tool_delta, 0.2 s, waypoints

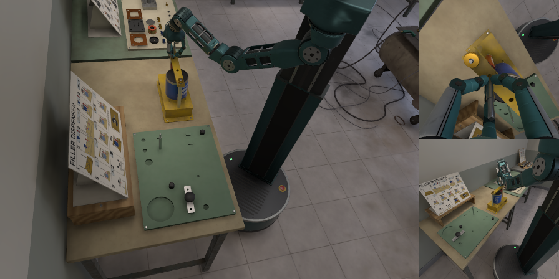R -45 955 1204, 3 100 1, 56 -1 -83, 5, tips 0 -10 152, 11 6 152, -9 5 151. Base. Camera 1974, 11 80 59, 99 -13 0

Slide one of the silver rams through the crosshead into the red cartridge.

R500500502500500500513t500522486i472483478m527486479
